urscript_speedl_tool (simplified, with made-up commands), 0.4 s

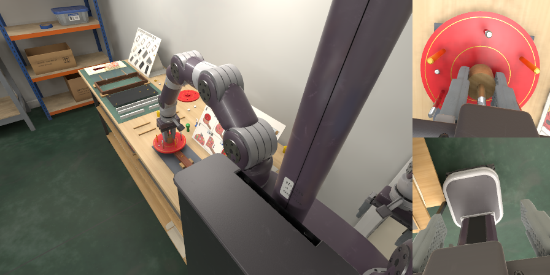R 500 601 334, 0 100 0, 59 0 -81, 94. L -177 686 837, -9 99 14, 84 0 55, 31. Base. Camera 755, 0 64 77, 100 0 0

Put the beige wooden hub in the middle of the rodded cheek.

right: speedl(in_tool([0.000, 0.000, 0.000, 0.00, 0.00, 0.00]), a=5)
right: rq_move(0)
left: speedl(in_tool([-0.001, 0.001, 0.001, 0.00, 0.00, 0.00]), a=5)
left: rq_move(132)
set_base([0.000, 0.000, 0.000])
